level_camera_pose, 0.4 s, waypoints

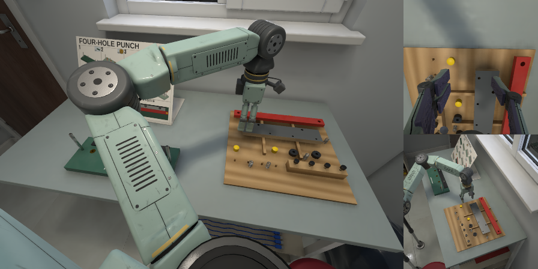R 146 391 441, 0 100 0, 16 0 99, 70. Base. Camera 505, 0 73 69, 100 0 0
R536598360500600500516500599070 B500500500

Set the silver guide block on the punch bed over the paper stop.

R573605365500600500517500599070
